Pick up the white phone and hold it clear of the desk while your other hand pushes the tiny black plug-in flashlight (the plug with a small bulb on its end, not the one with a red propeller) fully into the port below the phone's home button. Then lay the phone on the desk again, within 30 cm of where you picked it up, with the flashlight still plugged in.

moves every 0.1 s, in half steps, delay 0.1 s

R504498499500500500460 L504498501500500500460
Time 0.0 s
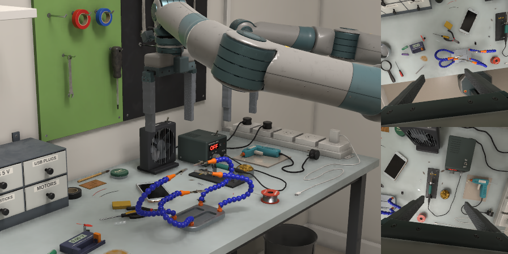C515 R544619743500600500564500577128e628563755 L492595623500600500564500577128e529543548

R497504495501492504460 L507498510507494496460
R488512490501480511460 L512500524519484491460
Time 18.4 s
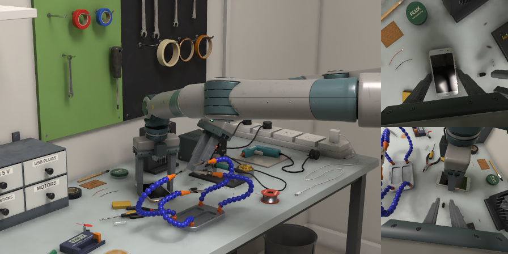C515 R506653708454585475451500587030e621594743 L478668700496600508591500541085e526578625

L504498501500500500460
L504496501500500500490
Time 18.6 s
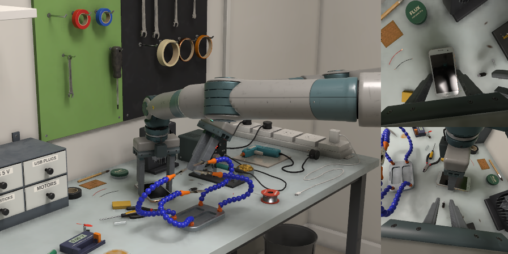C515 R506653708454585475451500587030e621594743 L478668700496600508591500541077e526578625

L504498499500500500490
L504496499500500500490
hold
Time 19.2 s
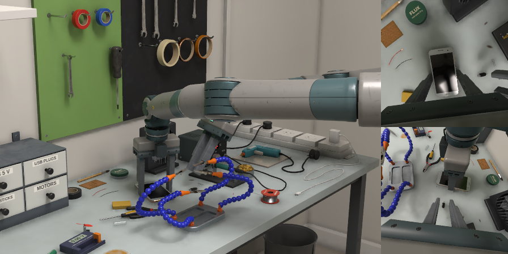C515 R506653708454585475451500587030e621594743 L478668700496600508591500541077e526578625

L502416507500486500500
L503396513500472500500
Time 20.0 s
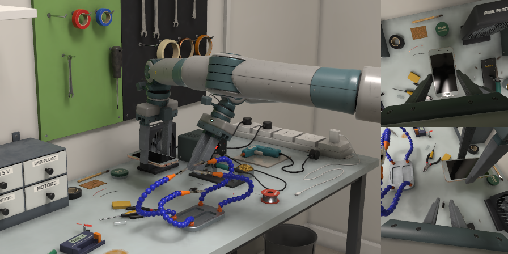C515 R506653708455585474450500587030e621594743 L478640707493600505560500580077e528563631

L503464511500474500500
hold
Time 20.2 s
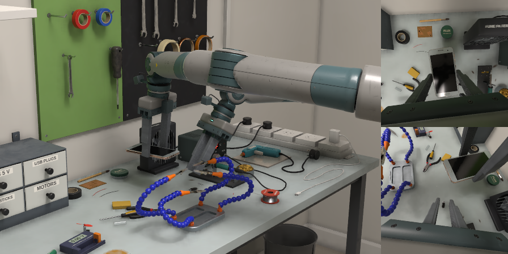C515 R506653708455585474450500587030e621594743 L477637708493600505552500585077e530562633

hold
L504496499499498502500
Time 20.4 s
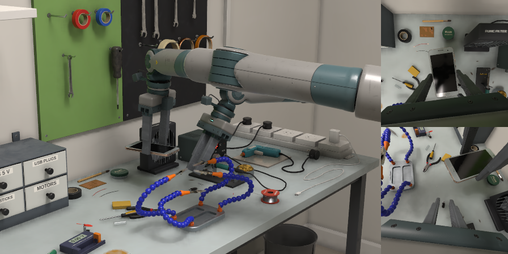C515 R506653708455585474450500587030e621594743 L477636708493600504551500586077e530562634

hold
hold
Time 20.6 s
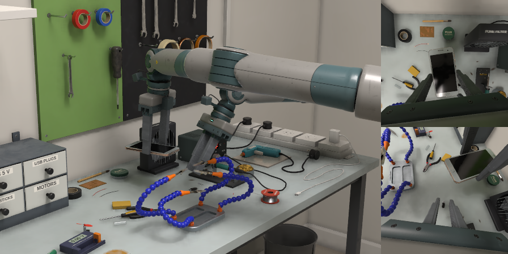C515 R506653708455585474450500587030e621594743 L477636708493600504550500587077e530561634

hold
R504510499495500509494
R504526501491500518500
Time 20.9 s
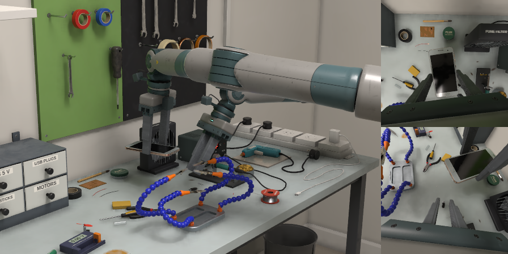C515 R506653708455585474450500587030e621595743 L477636708492600504550500587077e530561634

R504548501487500525500
R502558501484500527500 L504496501
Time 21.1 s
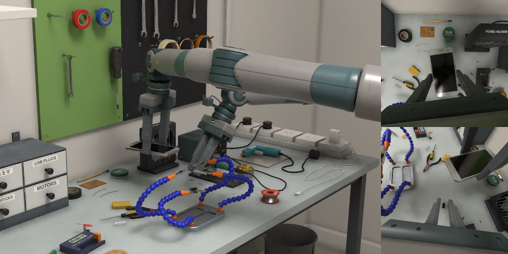C515 R506656708451582472450500587024e624600745 L477636708492600504550500587077e530561634

R501556498488500521500
R499546496
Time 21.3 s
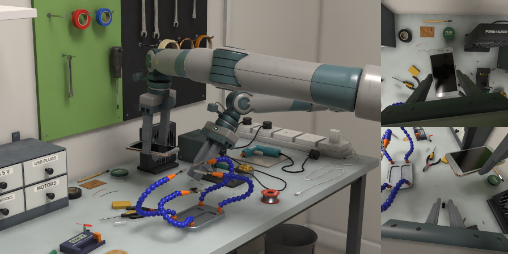C515 R506660708446579469450500587024e626603746 L477636708492600504550500587077e530561634

R499528498
hold
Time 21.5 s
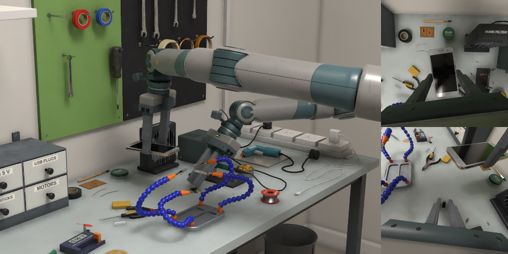C515 R506665708442575467450500587024e629609746 L477636708492600504550500587077e530561634

hold
R504498499500500500494
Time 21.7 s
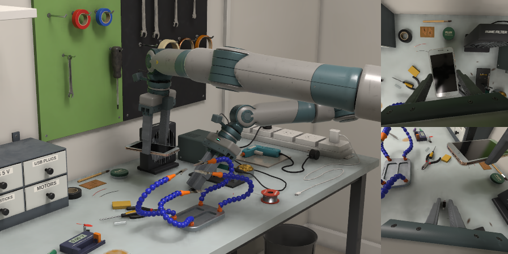C515 R506666708442574467450499587024e629609745 L477636708492600504550500587077e530561634

R504498499
hold
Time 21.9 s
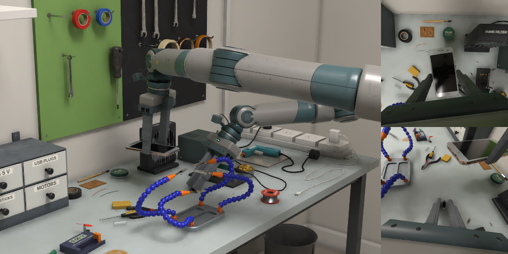C515 R506666708442574467450500587018e629609745 L477636708492600504550500587077e530561634

hold
R502498501500500500482
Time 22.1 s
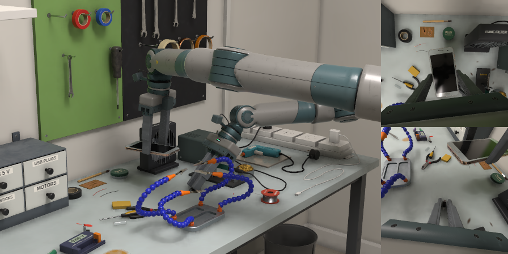C515 R506666708442574467450500587018e629609745 L477636708492600504550500587077e530561634

hold
hold
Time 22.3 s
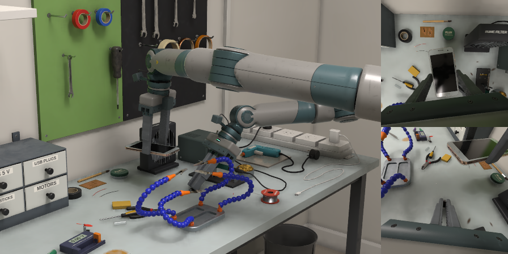C515 R506666708442574467450500587010e629609745 L477636708492600504550500587077e530561634

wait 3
R502472499500504500500
R501444496500508500500
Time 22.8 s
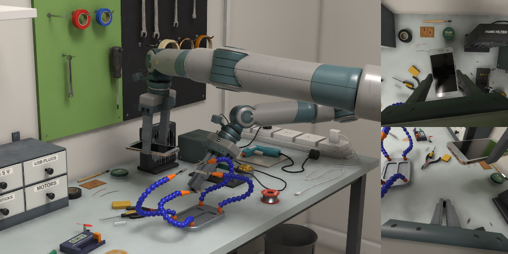C515 R506666708442574467450500587010e629609745 L477636708492600504550500587077e530561634

R497408489500524500500e493448519
R493384479500538500500e484442512
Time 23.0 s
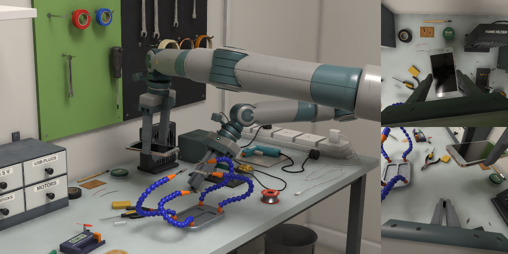C515 R506663708441574468452500588010e629608746 L477636708492600504550500587077e530562634

R489370472500556500500e474446497
R488370468500568500500e462450479
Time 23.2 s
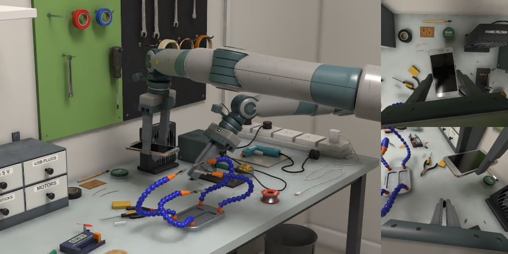C515 R505655707439575473459500591010e628603748 L477636708492600504550500587077e530561634

R487390465499576502500
R486416467499580502500
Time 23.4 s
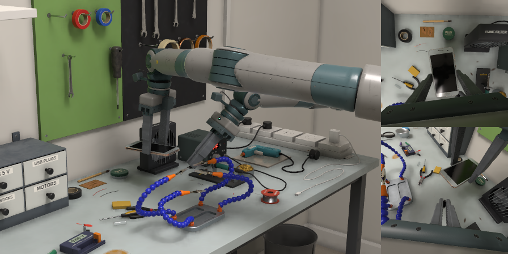C515 R504643704435575487480500598010e624597746 L477636708492600504550500587077e530562634

R487448465499582502500
R489470466499584502500
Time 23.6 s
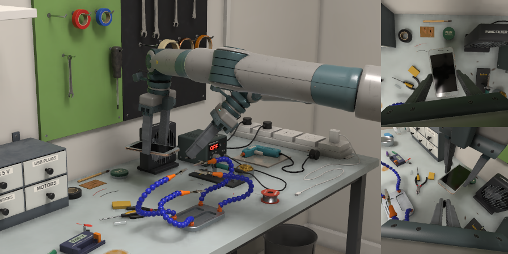C515 R502636701434575501502500600010e619596740 L477636708492600504550500587077e530562634

R490486468499580502500
R489492474502572501500
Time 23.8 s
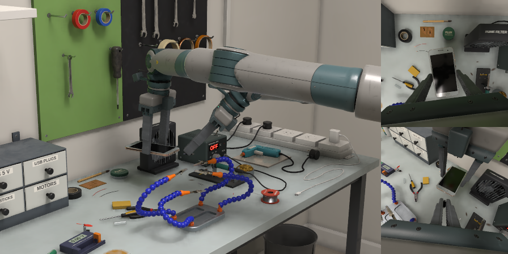C515 R501635699435575512519500598010e616595736 L477636708492600504550500587077e530562634

R480496488502550501500
R474496503502530501500e466482436
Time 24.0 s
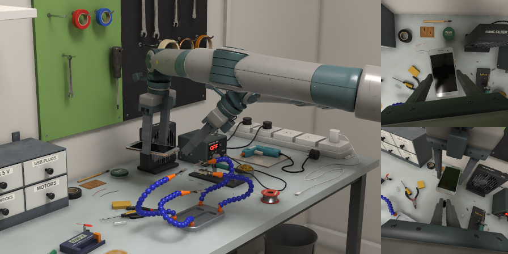C515 R500634697439575525539500592010e611595728 L477636708492600504550500587077e530562634

R478498511
R485498510
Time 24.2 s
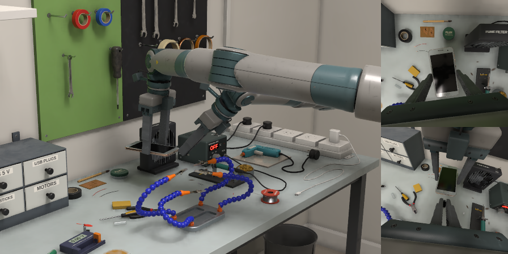C515 R497634697442574533550499587010e607593720 L477636708492600504550500587077e530561634

hold
hold
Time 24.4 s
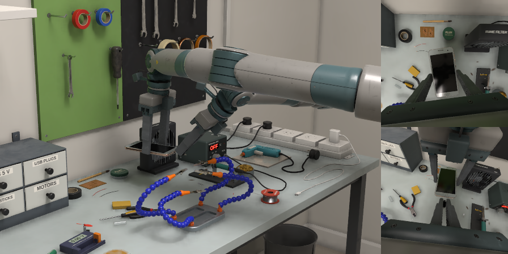C515 R496634697443574534550500586010e607593720 L477636708492600504550500587077e530561634

hold
hold
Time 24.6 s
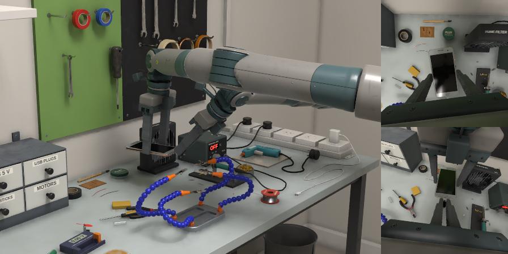C515 R496634697442574534550500586010e606592720 L477636708492600504550500587077e530561634

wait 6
R503496503499502502500
R501496504
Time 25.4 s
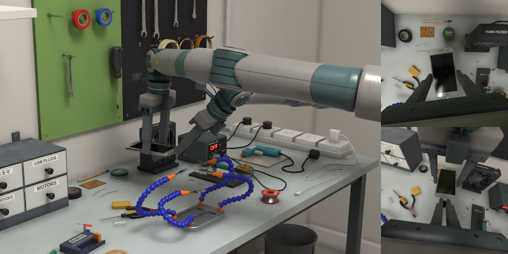C515 R496634697442574534551500586010e606592720 L477636708492600504550500587077e530561634

R498498506
R496498505
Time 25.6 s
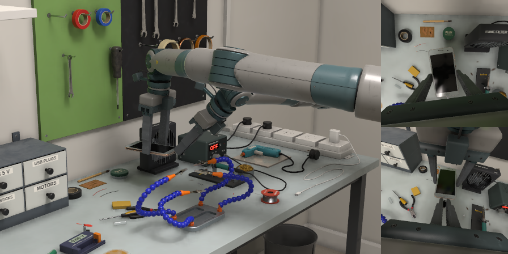C515 R495634698442574534551500586010e606593720 L477636708492600504550500587077e530561634

R496498505
R497496503
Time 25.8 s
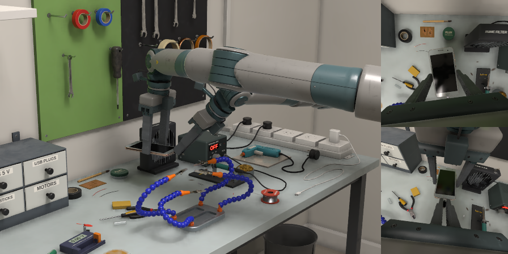C515 R495634698442574534551500586010e606592719 L477636708492600504550500587077e530562634

R496496505
R496496505
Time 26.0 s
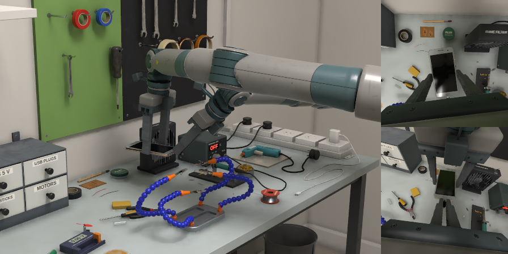C515 R495634698442574534551500586010e606592719 L477636708492600504550500587077e530562634

R495496505
hold
